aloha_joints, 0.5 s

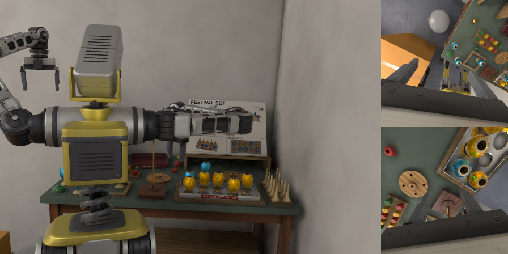R joints 87 88 -83 135 -87 93 -71, 293 -321 145, 0 0 -100, -88 -47 0, 65. L joints 139 37 -108 78 -55 110 -140, 430 223 423, 0 0 -100, -2 -100 0, 110. Torso joints 383. Base. Camera -972 -19 547, 94 -27 -20, -27 -96 4
[2.427, 0.643, -1.892, 1.358, -0.952, 1.922, -2.441, 1.00, 1.511, 1.528, -1.441, 2.350, -1.525, 1.622, -1.235, 0.59, 0.383, 0.000, 0.000, 0.000]

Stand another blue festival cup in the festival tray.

[2.426, 0.646, -1.893, 1.365, -0.953, 1.918, -2.439, 1.00, 1.564, 1.028, -1.505, 2.210, -1.539, 1.619, -0.875, 0.59, 0.385, 0.000, 0.000, 0.000]
